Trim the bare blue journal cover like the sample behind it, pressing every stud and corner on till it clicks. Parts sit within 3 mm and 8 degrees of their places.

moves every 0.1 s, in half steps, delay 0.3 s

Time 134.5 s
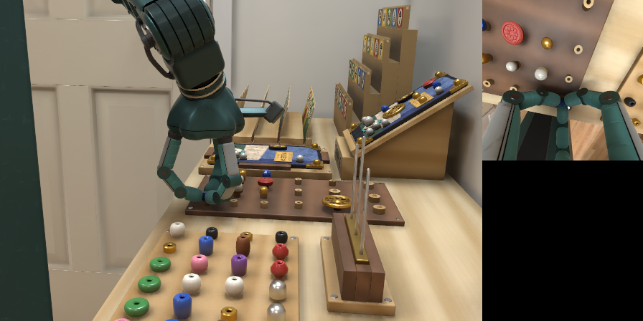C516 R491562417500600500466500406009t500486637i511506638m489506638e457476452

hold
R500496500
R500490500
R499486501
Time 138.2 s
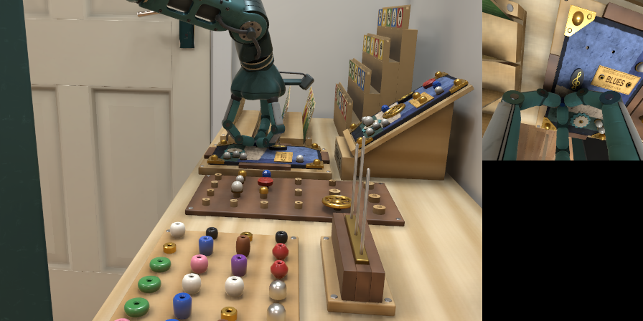C516 R509560486500600500466500406008t500487636i511506636m489506637e449475442

Ri498498498m502497498
Ri498498498m502497498
Ri498498498m502497498
Ri498498498m502497498
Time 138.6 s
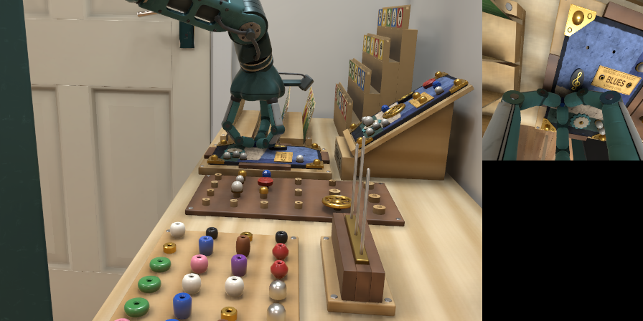C516 R509560486500600500466500406008t500487636i511506636m489506637e449475442

Ri498498498m502497498
Rt500503498i496496497m504496496
R500502500t500509494i489492491m511492490
R500504500t500515489i482488482m518488482
R499508499t500517487i478486478m522486478
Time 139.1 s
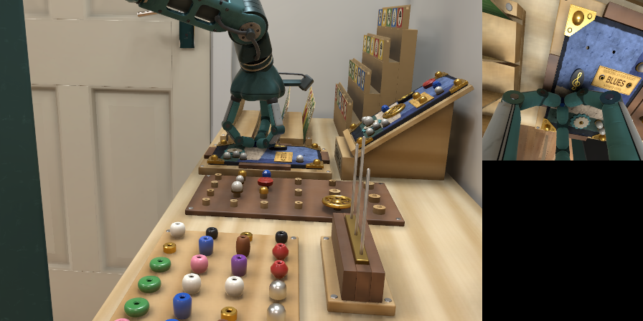C516 R509560486500600500466500406008t500488636i511506636m489506637e449475442

R499514499i478486478m522486478
R497520497i478486478m522486478
R497524497i478486478m522486478
R496526496t500518486
